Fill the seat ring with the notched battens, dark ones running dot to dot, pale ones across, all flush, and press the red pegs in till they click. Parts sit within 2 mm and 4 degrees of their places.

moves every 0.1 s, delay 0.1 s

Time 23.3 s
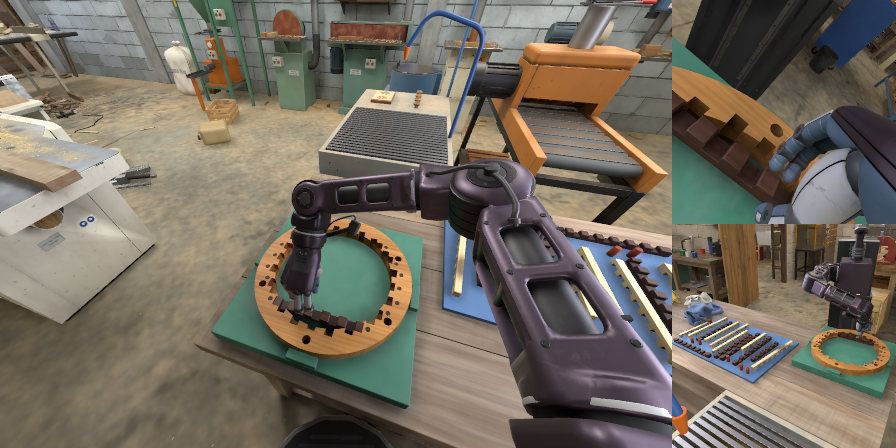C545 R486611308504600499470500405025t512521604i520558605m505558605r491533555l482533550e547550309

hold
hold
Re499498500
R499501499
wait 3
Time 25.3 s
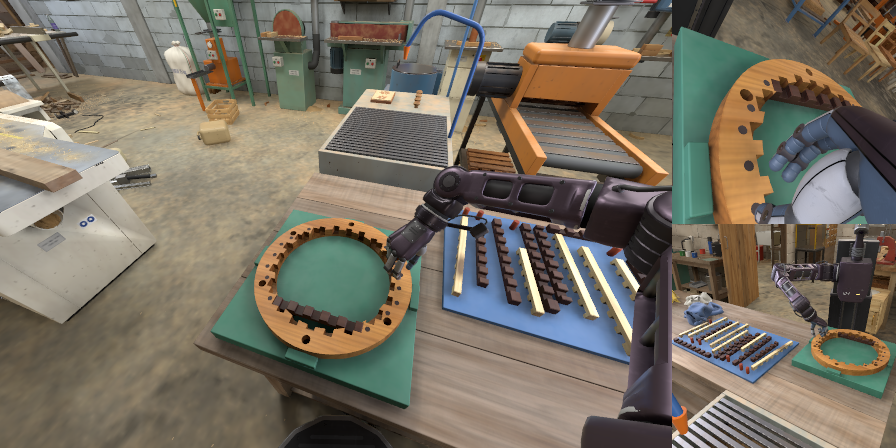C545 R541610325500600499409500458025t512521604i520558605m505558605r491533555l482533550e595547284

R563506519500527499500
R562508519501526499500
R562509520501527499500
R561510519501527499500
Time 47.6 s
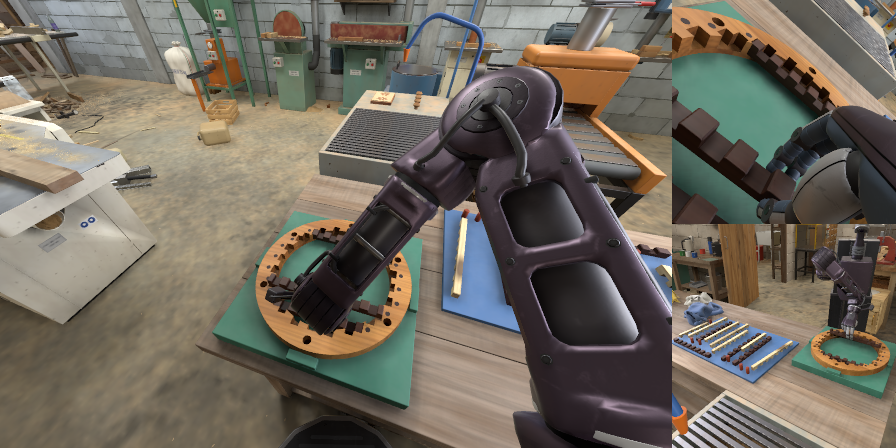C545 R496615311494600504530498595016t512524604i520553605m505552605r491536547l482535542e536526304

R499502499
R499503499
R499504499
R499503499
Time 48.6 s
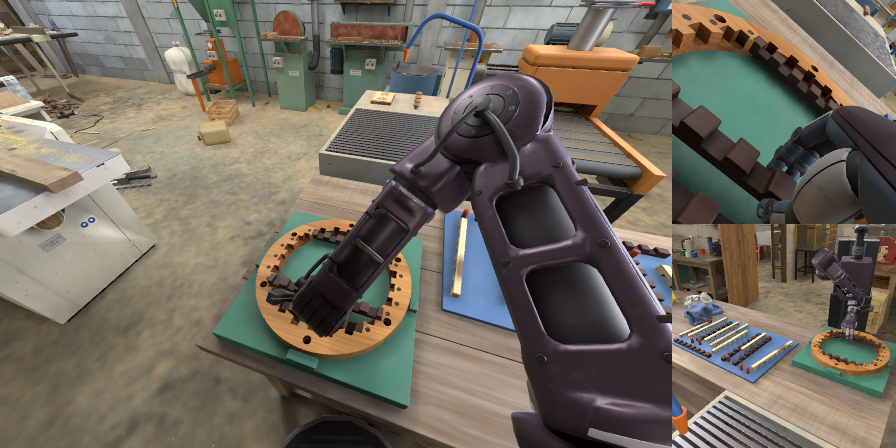C545 R495616311494600504530498595016t512524604i520553605m505552605r491536547l482535542e536527304

hold
hold
R499501499
R499503499
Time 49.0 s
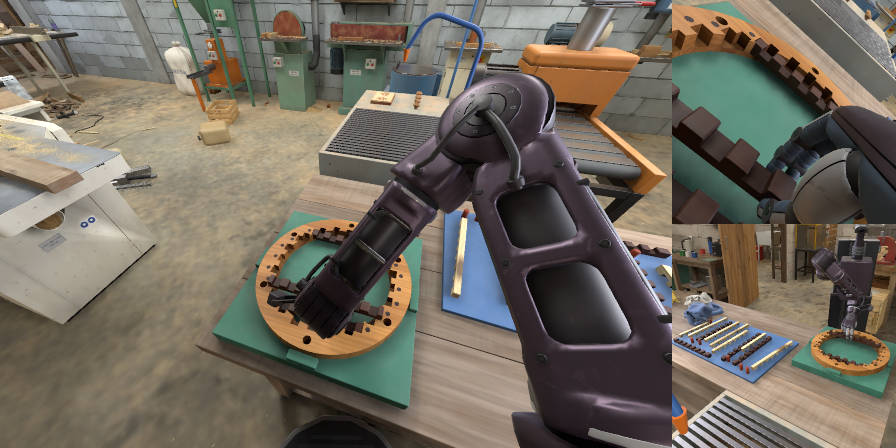C545 R496616311494600504528497596016t512524604i520553605m505552605r491536547l482535542e536527304

R499504500
R499504500
hold
hold
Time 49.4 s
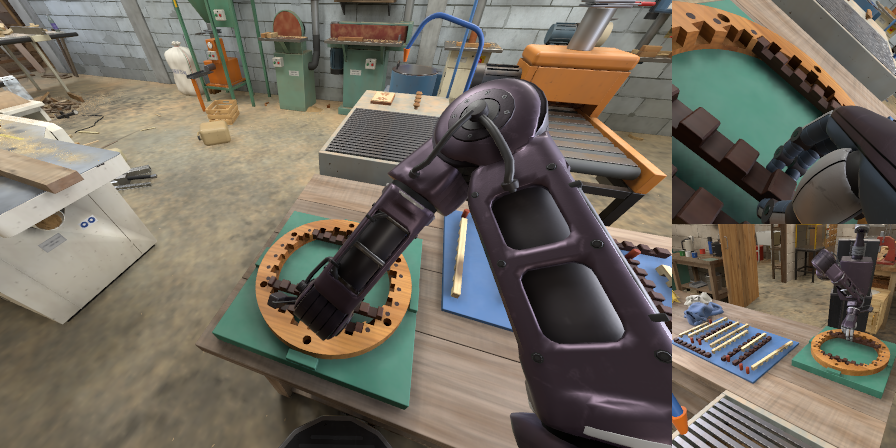C545 R495618311494600504528497596016t512524604i520553605m505552605r491536547l482535542e536529305

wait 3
R500500499
R501500499
hold
hold
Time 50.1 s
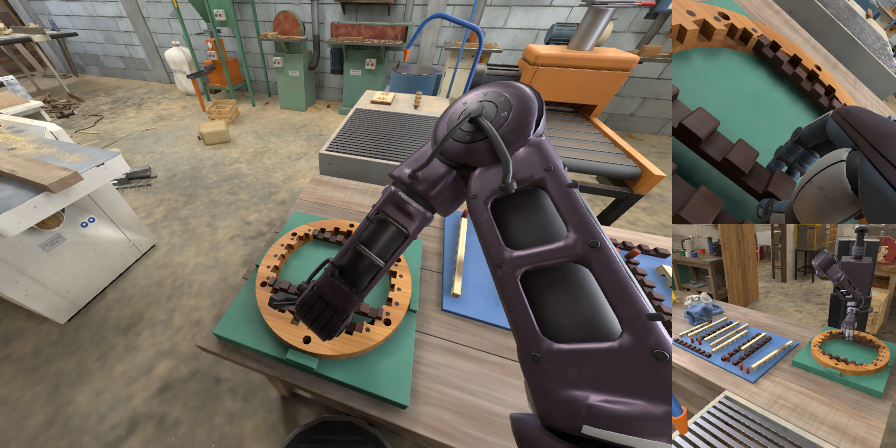C545 R496618311494600504528497596016t513524604i520553605m505552605r491536547l482535542e536529305

Rt499509498i499496499
hold
hold
R500502499
R500504499
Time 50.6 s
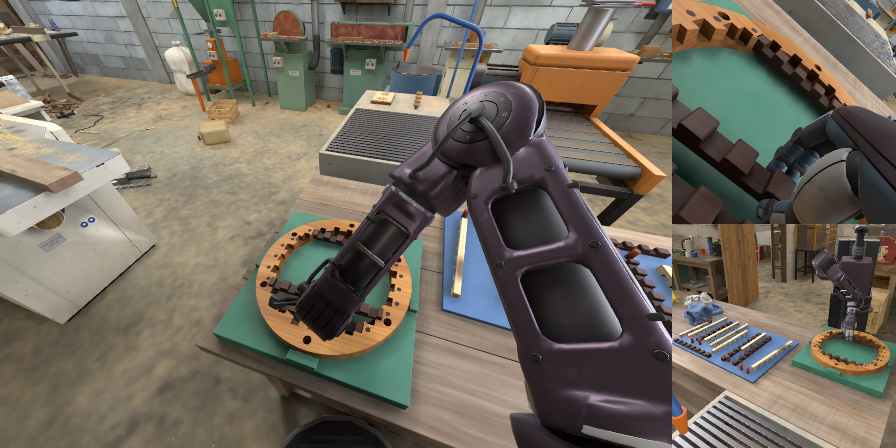C545 R496618311494600504528497596016t512524604i520553605m505552605r491536547l482535542e536529305

R500505499500500501500
R500504499
R500505499501500501500
R500505499t499507498i500497499m500496498
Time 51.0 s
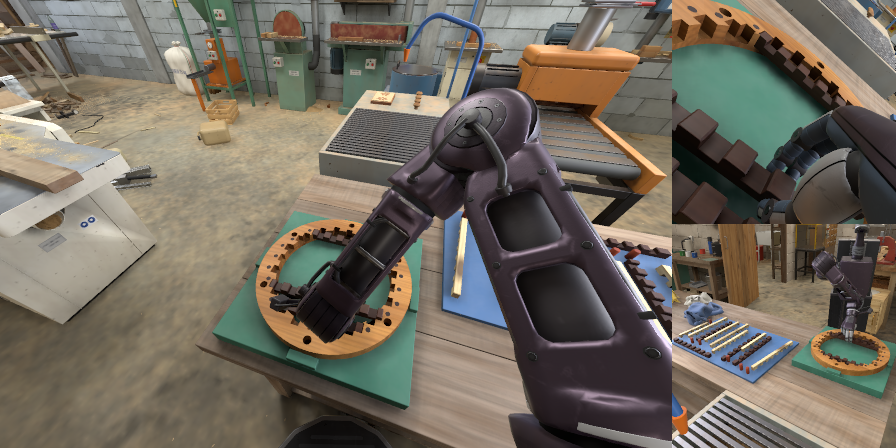C545 R496620311493600504528498596016t512524604i520553605m505552605r491536547l482535542e536531306

R500504499t500502500i500499500m500499500
Rt500499500i500501500m500501500e499499500
Rt500497500i500503500m500503500
Rt500497500i500503500m500503500
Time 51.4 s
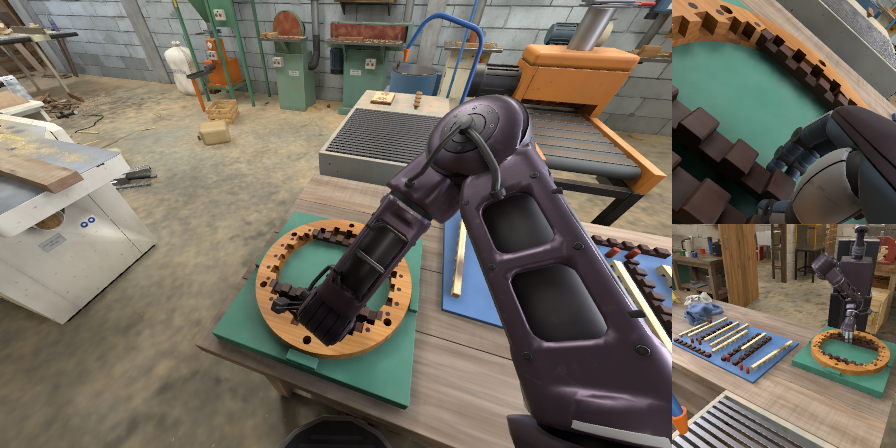C545 R496621311493600505528497596018t513523605i520554605m505553605r491536547l482535542e536531306

hold
Rt499496500
hold
Rt499496500
Rt499495500
hold
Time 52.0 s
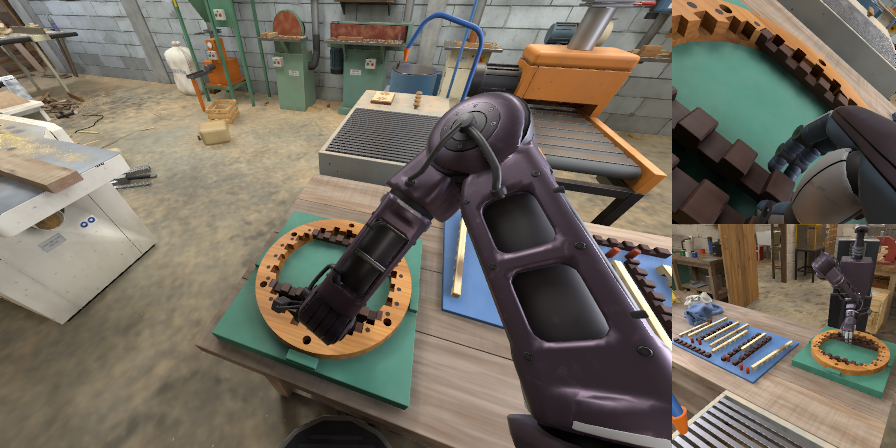C545 R496621311493600505528497596022t513522604i520556605m505556605r491536547l482535542e536531306

Rt498494500
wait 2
R498494498t498494501
R495488497t498493501
R486485495
R477488494500499500500t500495500
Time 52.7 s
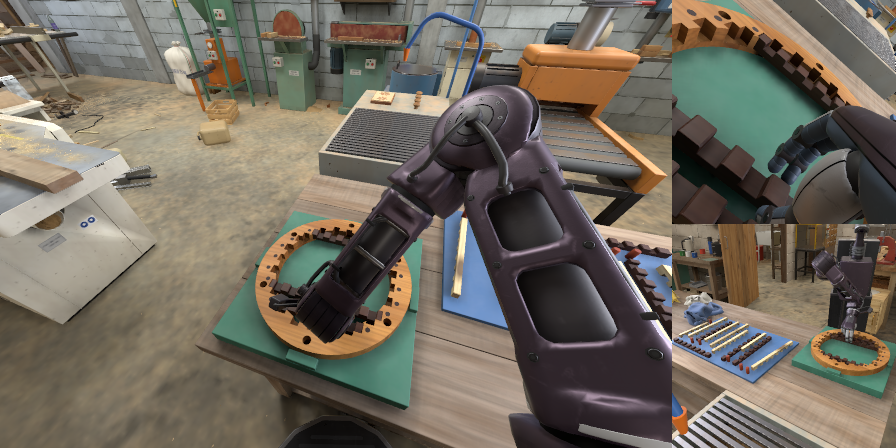C545 R494617310493600505528497596024t510520604i520556605m505556605r491536547l482535542e535529305

R474494494e487508502
R479499495t501497500i500501500m500501500
R489502498t501503500m500502500r500498502l500499501
R496504499t501505500i500501500r500498505l500498504
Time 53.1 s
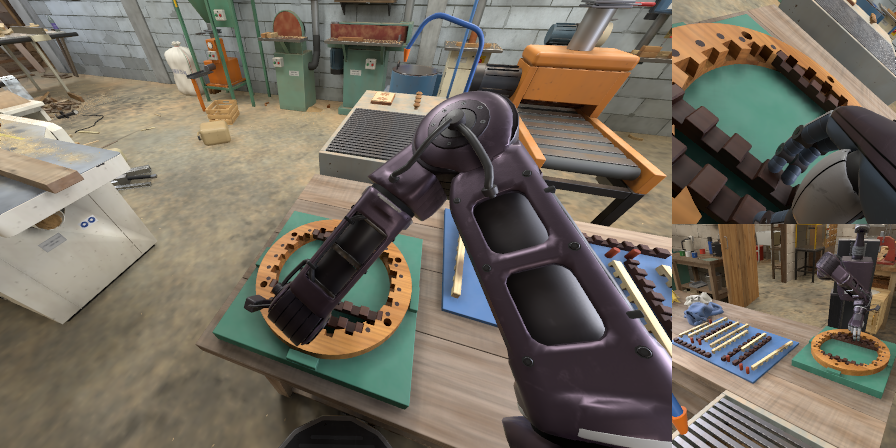C545 R486616309493600505527498596028t511516604i520557605m505557605r491535547l482535543e530531305

R499504499r500499504l500499503
R500506500t502504500
Rt502504500r500500502l501500501
Rt502504500
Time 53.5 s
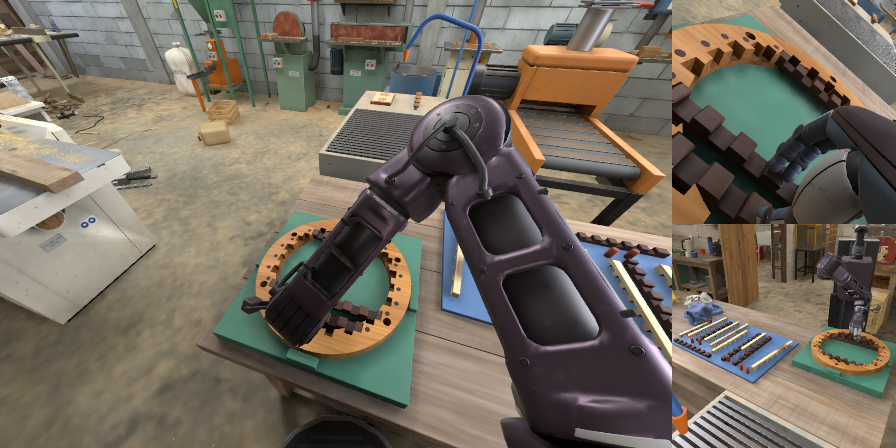C545 R486617309492600504527498596027t512519604i520558605m505558605r492534552l482534546e530532306

R500504501r500500502l500500501
R500502501t502505500l500500501
R500499502r500500501l500500501
R500497502t502505500l500500501
Rl500500501
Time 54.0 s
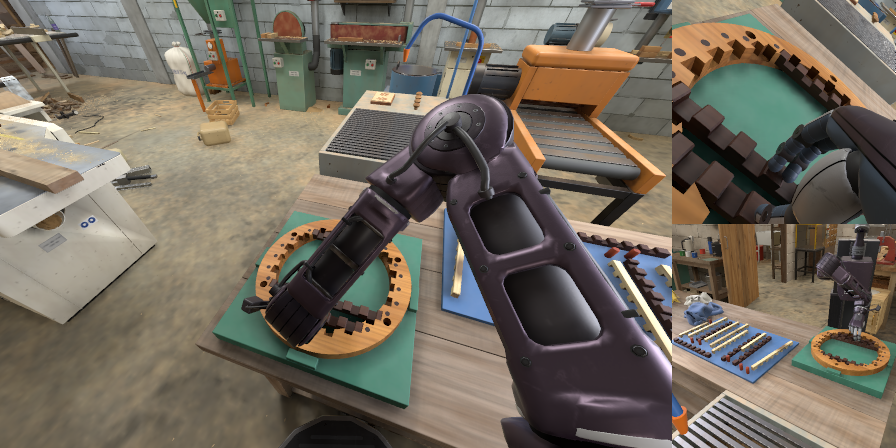C545 R486616309493600504527498596023t513522604i520558605m505558605r492534554l482534547e531531306

R499498499t500499500r500500501l500500501
Rt499497500l500500501
Rr500500501
Rr500500501l501500501
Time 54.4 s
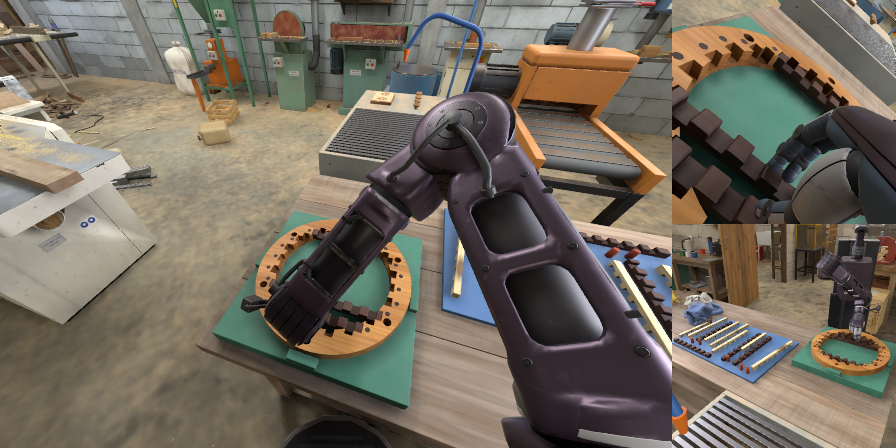C545 R486616309493600505527498596024t513522604i520558605m505558605r492534554l481534548e531531305

R502497502500501500500t500499500i500501500m500501500
R506492505500502500500e508489497
R514490512500504500500l500499501e510479493
R523491520500506500500e516479492
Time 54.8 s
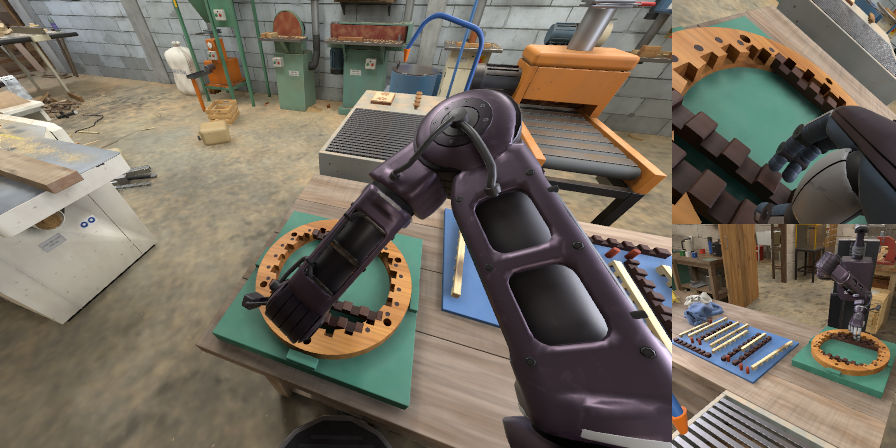C545 R488614310493600505529498596026t513521604i520558605m505559605r492534555l482533549e533527304

R532494528500509500500
R539496534500511499500
R545497537500513499500e544502498
R547497537500513499500
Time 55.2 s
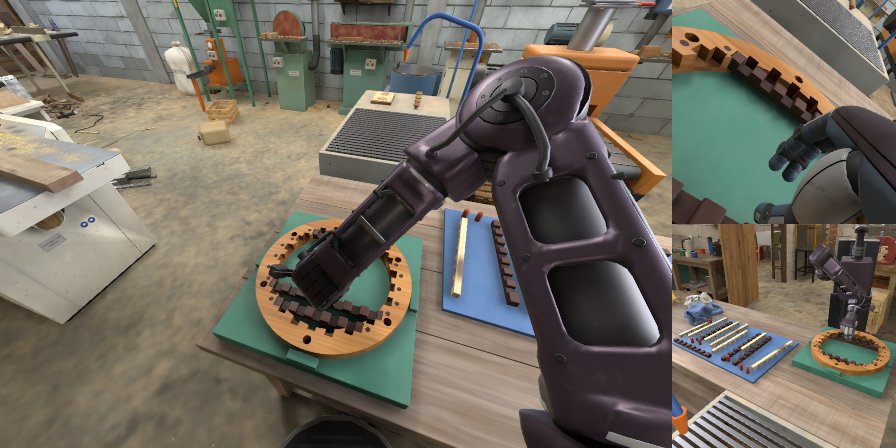C545 R501612322494600505541498591026t513521604i520559605m505559605r492534555l482533550e546524303

R547498535500514499500
R547499534500514499500
R548499533499515499500e530503493
R549500531499515499500e526504493
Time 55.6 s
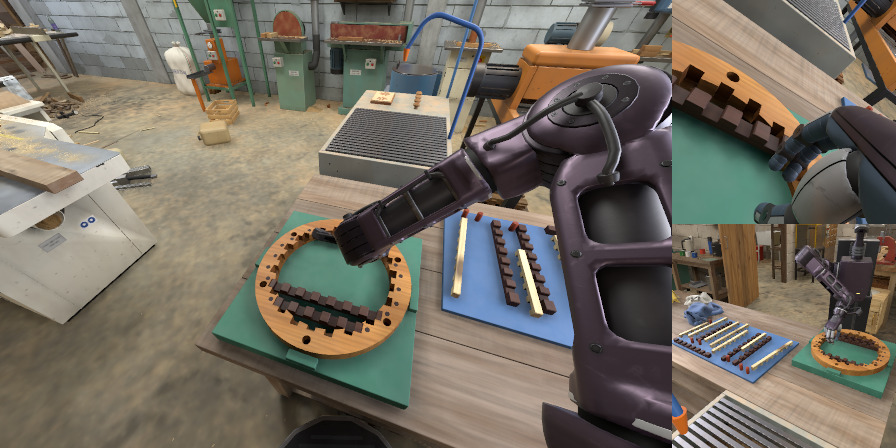C545 R520611336495600506557498582026t513521604i520559605m505559605r492534555l482533550e560526300

R550499531500515499500e523503493
R551500529500515499500e522505493
R552500527500516499500e523510494
R552501524500517499500
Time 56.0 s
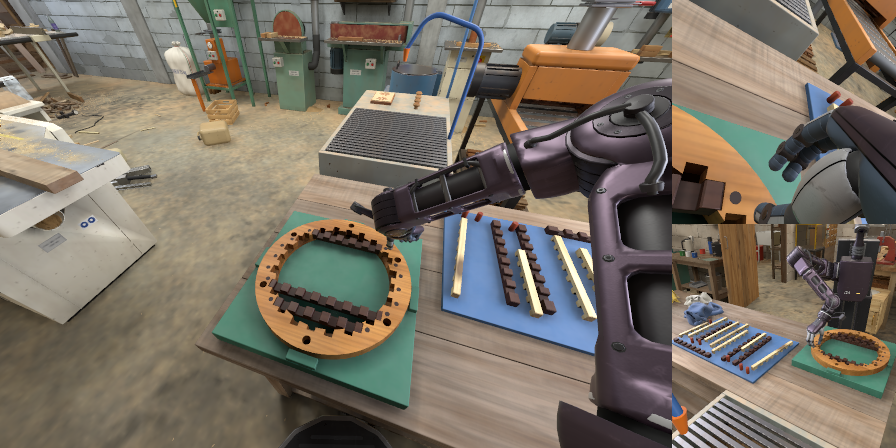C545 R540611348497600505573499569026t513521604i520559605m505559605r492534555l482533550e569528297

R553502522500517499500e523518495
R555503519500517499500e522521495
R556505516499518499500
R556505513499519499500
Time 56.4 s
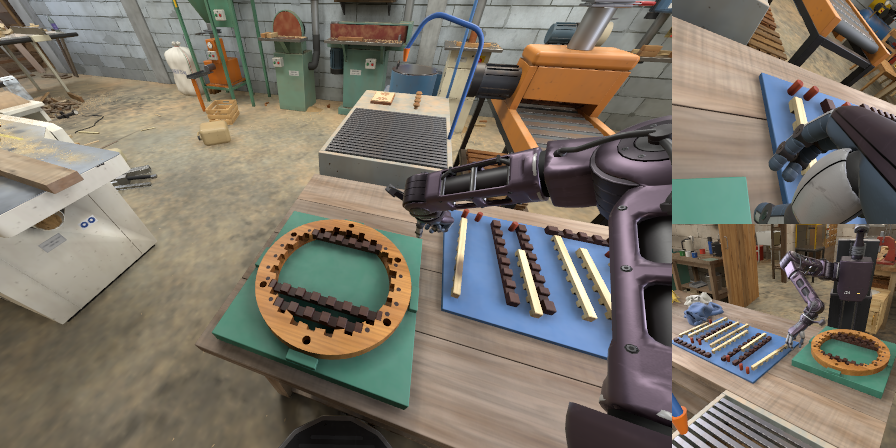C545 R561612356499600505587499550026t513521604i520559605m505559605r492534555l482533550e578535295

R557504510499519500500
R557504506500519500500e510513497
R559505502500520499500e507512498
R559505498499520499500
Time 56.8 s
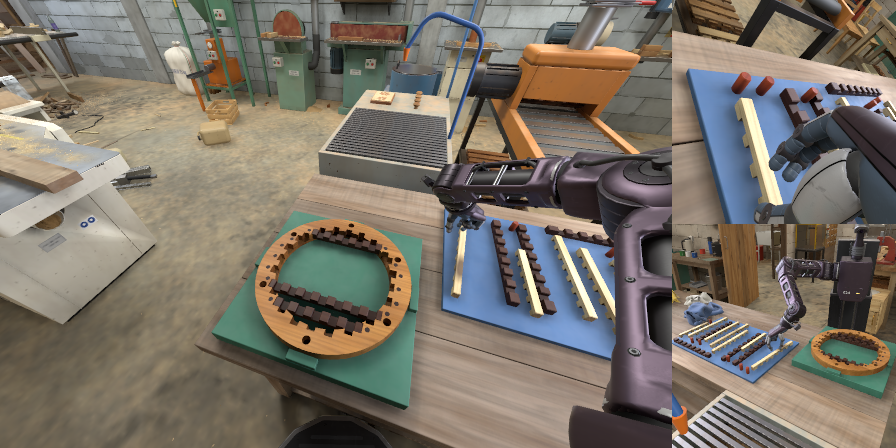C545 R584614360499600503597500526026t513521604i520559605m505559605r492534555l482533550e581540294

R558504493499520499500
R557504489499520500500
R556504484500520500500
R554505480499520500500
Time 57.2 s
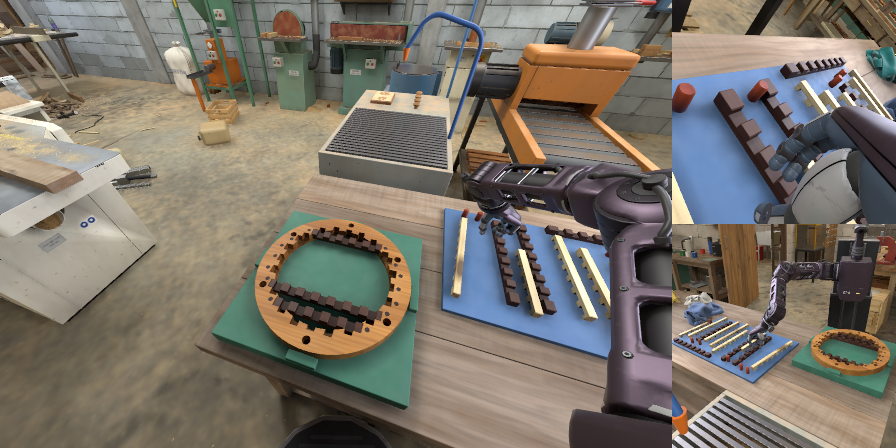C545 R607617357500600502600500499026t513521604i520559605m505559605r492534555l482533550e585547293

R549505478499519499500
R541504479499516499500
R530506482500512499500
R520509487500508500500
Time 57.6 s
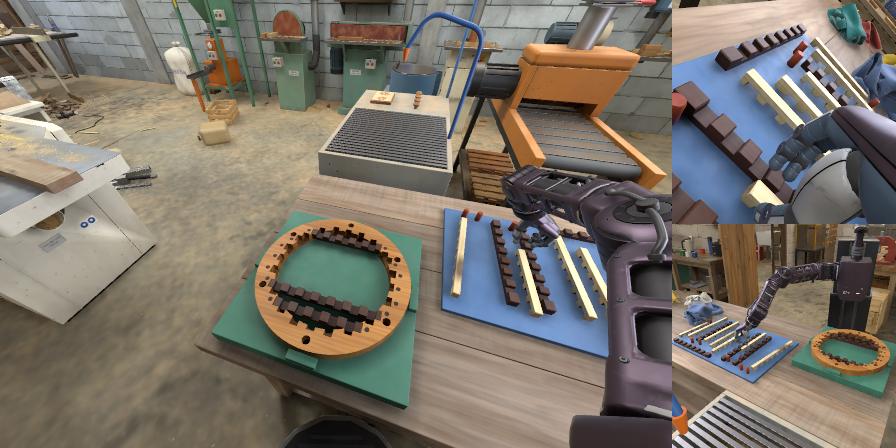C545 R626619349500600500597500475026t513521604i520559605m505559605r492534555l482533550e587553291

R510510492500504500500
hold
hold
hold
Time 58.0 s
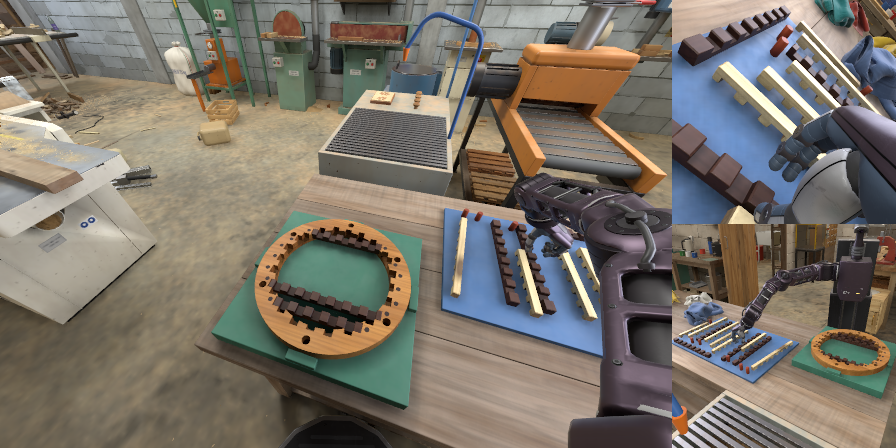C545 R630622347500600500595500470026t513521604i520559605m505559605r492534555l482533550e588556291

hold
hold
hold
R498498499
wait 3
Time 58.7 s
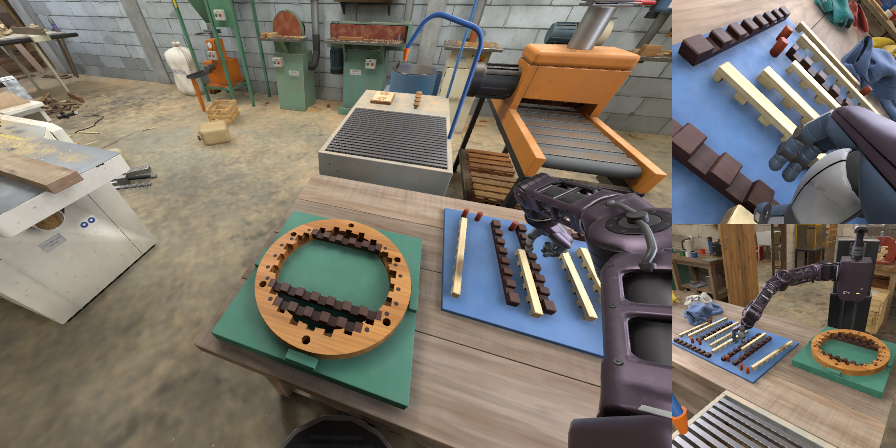C545 R630622347500600500595500470026t513521604i520559605m505559605r492534555l482533550e588555291

R500501499498500495500
R501502499497500490500
R501504499497500489500
R500505498498500492500
R500506498
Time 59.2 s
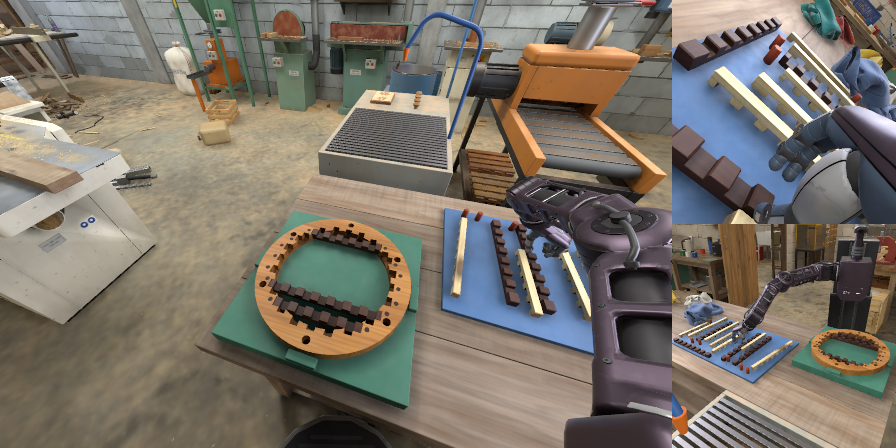C545 R631623346511599497595488470026t513521604i520559605m505559605r492534555l482533550e585558293

R500505498
hold
R501501499
R503501498t499499500
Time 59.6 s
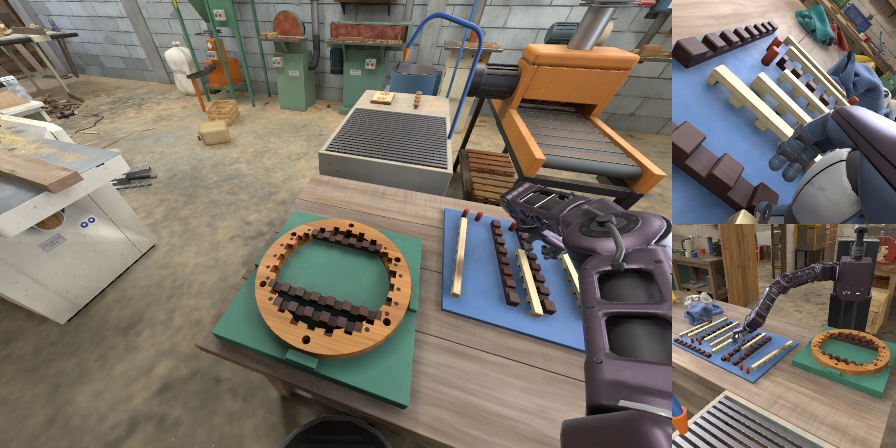C545 R631625346513599496594486470025t513521604i520559605m505559605r492534555l482533550e585559294

R505501497
R506501497
R507501496
R507501496t500503500
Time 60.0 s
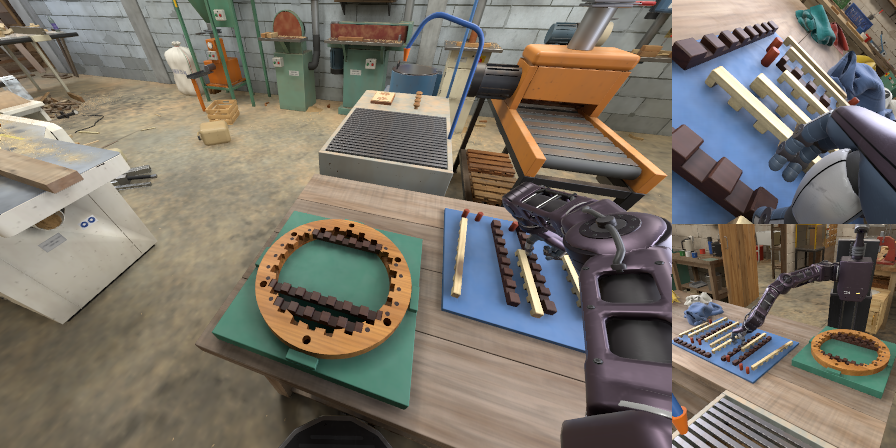C545 R633624346513599496595487470030t512516604i520559605m505559605r492534555l482533550e585559293

R507501496t501505500
R504498497499500499500
R502496498500500500500t501507500
R499495499502500507500
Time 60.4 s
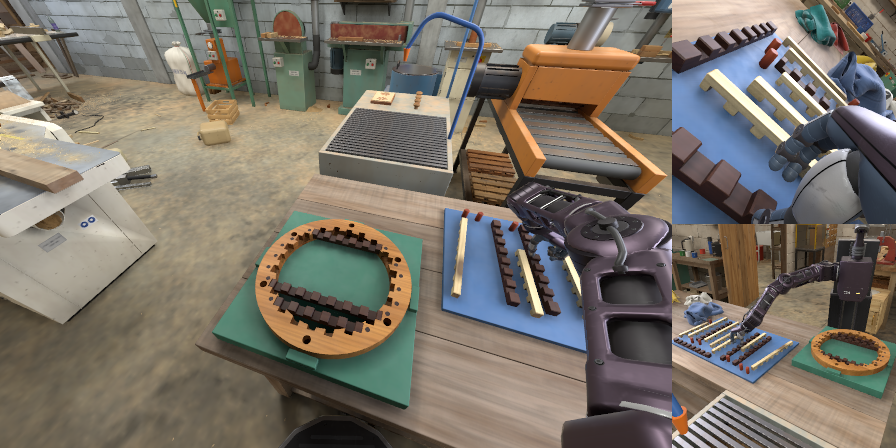C545 R635624345513599496594486470028t513518605i520559605m505559605r492534555l482533550e586559293

R496495500504500513500t500504500
R496496500504500511500t500501500
Rt500498500
hold
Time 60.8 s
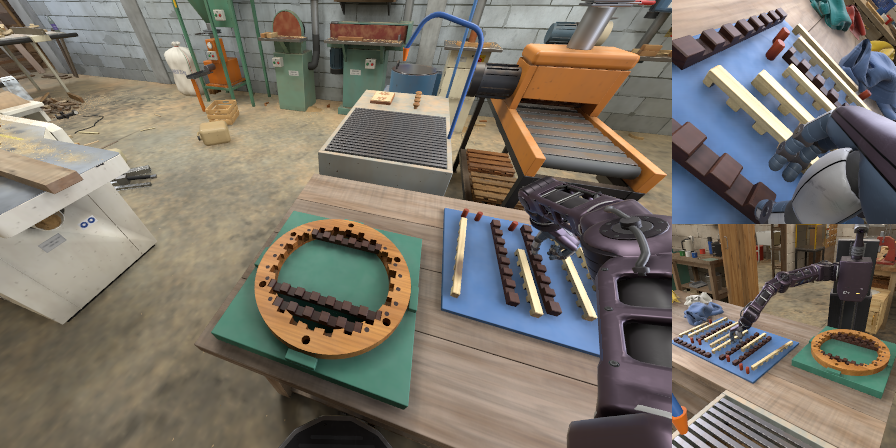C545 R633623346500600500595500470024t513523605i520559605m505559605r492534555l482533550e588558291

hold
hold
R499498498503500499500
R498497496506500498500
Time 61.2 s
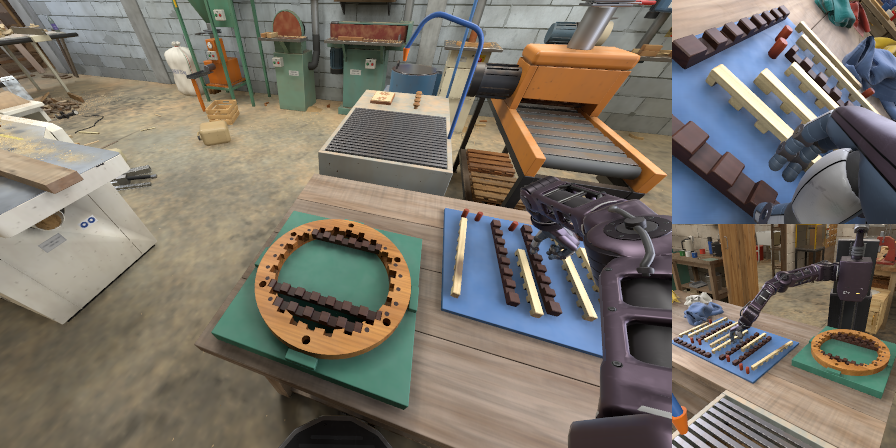C545 R633623346500600500595500470026t513521605i520559605m505559605r492534555l482533550e589557290

R497496495509501497500
R496496494511501496500
R496497495511501497500
R497497496509500498500
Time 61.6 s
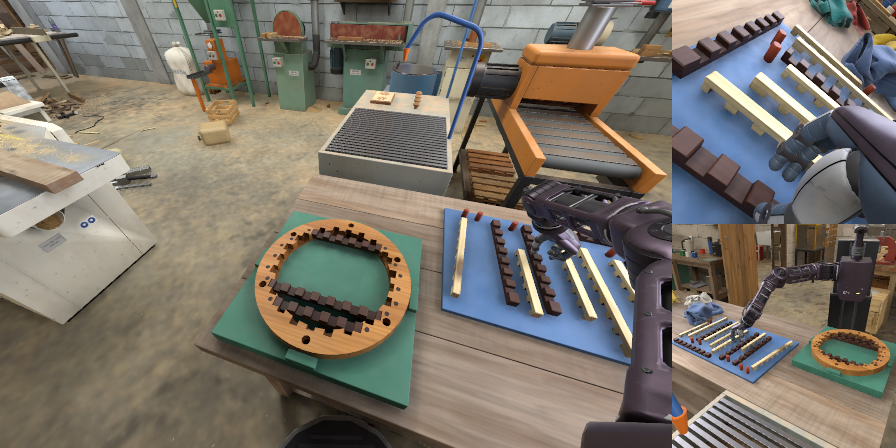C545 R633622344505599513595499469026t513520605i520559605m505559605r492534555l482533550e596552283

R498498497
hold
hold
hold
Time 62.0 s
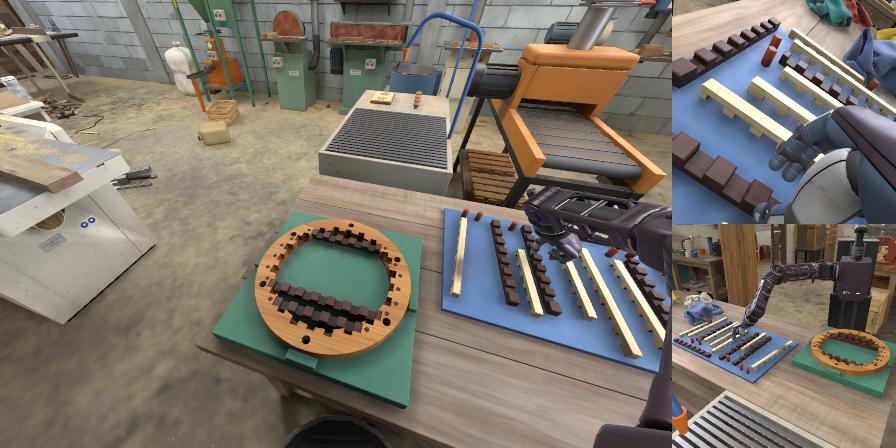C545 R632622344506598519595500469026t513520605i520559605m505559605r492534555l482533550e597551281

R501505502500501499500
R503511504e496515506
R502514504e497517505
R500513501
R499510500
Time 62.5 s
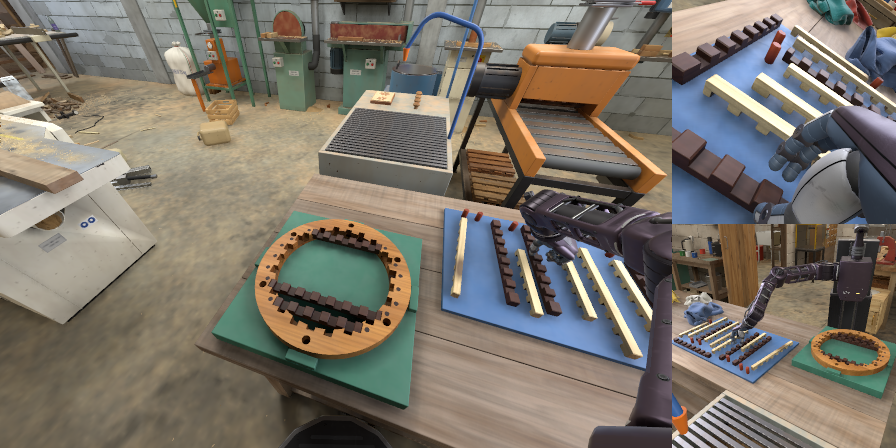C545 R633626345507598518595499468026t513520605i520559605m505559605r492534555l482533550e596556283

R499506499t500506500i500495500m500495500
R499504499
R499502499t500501500i500494500m500495500
Ri500494500m500495500
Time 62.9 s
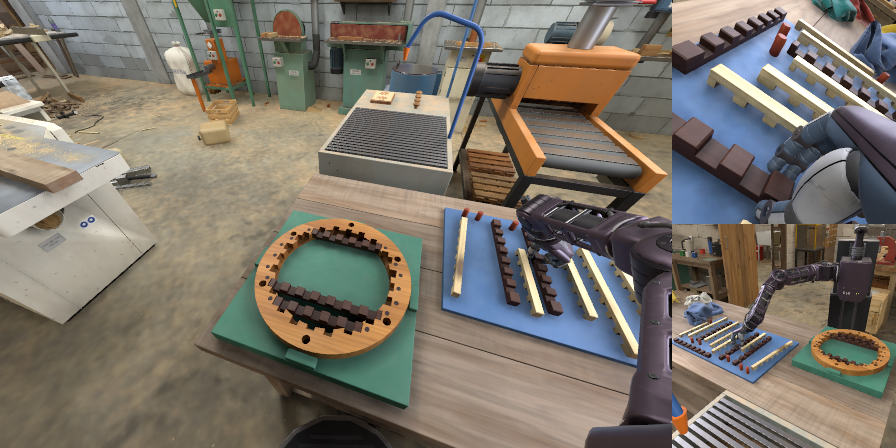C545 R633628345507598518595499468018t513524605i520555606m505555605r492534555l482533550e595557284

Rt500503499i500499499m501500500
R498500499t500509498i499498499m500499499r500500499l500500499
R497500500t501514496i499497498m500498498r500500497l501500498
Rt501512497i499495499m500496499
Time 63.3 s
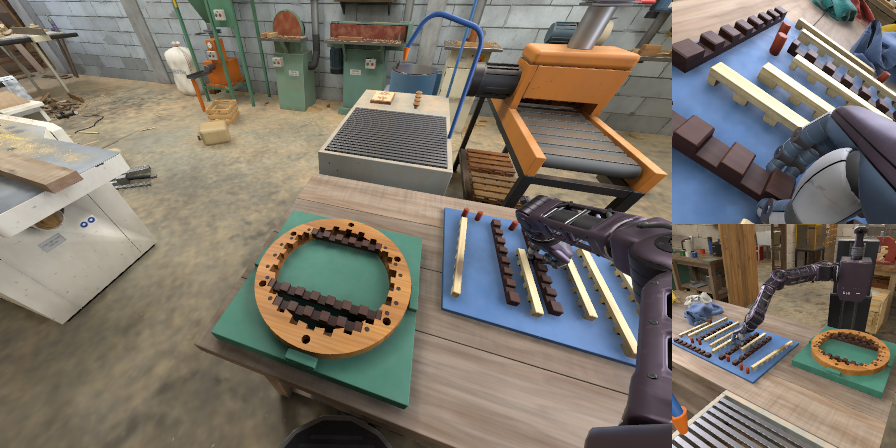C545 R633628345507598518595499468016t513525604i520554605m505554605r492534554l482533549e595557284

Rt501510498m500495499l501501498
Rt501509498r500500498l501500498
Ri499494498r500500498l500500498
R499497499
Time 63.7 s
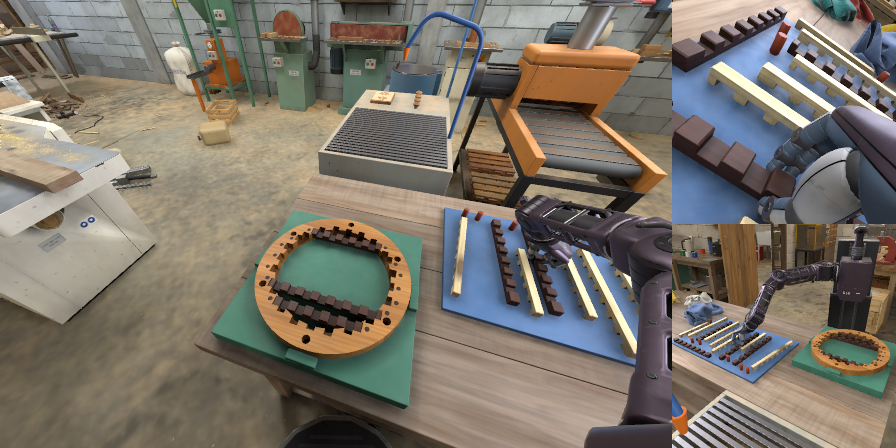C545 R633628345507598518595499468016t513525605i520554606m506554605r492534551l483533546e595557284

R499494499r500500498l500500498
R499490499
R499486499
R499483499r500501498l500501499
